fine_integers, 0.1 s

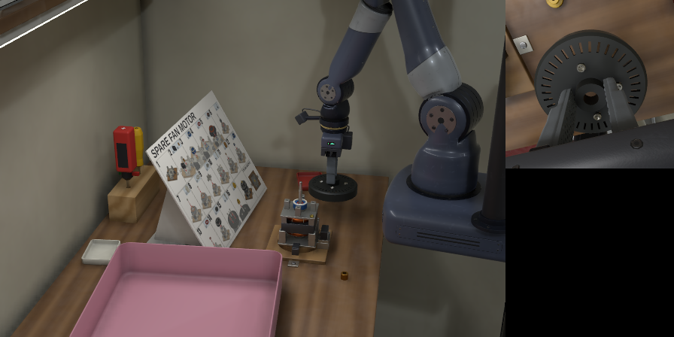R 333 -65 108, 0 0 -100, 15 -99 0, 31. Base. Camera -75 1651 912, 31 -86 -41, -94 -34 0
33256,-6521,10764,-31306,-2364,35,3095,0,0,0

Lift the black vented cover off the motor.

33330,-6504,6319,-31325,-2358,5,41,1,-5,0
